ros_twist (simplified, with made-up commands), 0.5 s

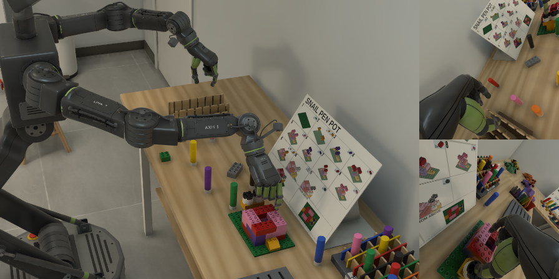R 596 -582 104, 0 1 -100, 20 -98 -1, 49, tips 15 3 124, 15 90 125, 7 43 75, -10 41 66, -22 39 60. L 591 -49 220, -1 0 -100, -79 61 1, 27, tips 15 -18 124, 15 -75 125, 6 -44 74, -10 -40 66, -21 -39 59. Base. Camera -18 -1749 1143, 29 79 -54, 94 -34 2

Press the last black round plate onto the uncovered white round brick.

right_twist: {linear: {x: 0.000, y: 0.001, z: 0.026}, angular: {x: 0.00, y: 0.00, z: 0.00}}
right_gripper: {position: 0.048}
right_thumb: {thumb_x: 0.002, thumb_y: -0.001, thumb_z: 0.000}
right_index: {index_x: 0.000, index_y: 0.000, index_z: 0.000}
right_middle: {middle_x: 0.000, middle_y: 0.000, middle_z: 0.000}
right_ring: {ring_x: 0.000, ring_y: 0.000, ring_z: 0.000}
right_little: {little_x: 0.000, little_y: 0.000, little_z: 0.000}
left_twist: {linear: {x: -0.001, y: 0.001, z: 0.001}, angular: {x: 0.00, y: 0.00, z: 0.00}}
left_gripper: {position: 0.027}
left_thumb: {thumb_x: 0.000, thumb_y: 0.000, thumb_z: 0.000}
left_index: {index_x: 0.000, index_y: 0.000, index_z: 0.000}
left_middle: {middle_x: 0.000, middle_y: 0.000, middle_z: 0.000}
left_ring: {ring_x: 0.000, ring_y: 0.000, ring_z: 0.000}
left_little: {little_x: 0.000, little_y: 0.000, little_z: 0.000}
cmd_vel: {linear: {x: 0.000, y: 0.000}, angular: {z: 0.000}}
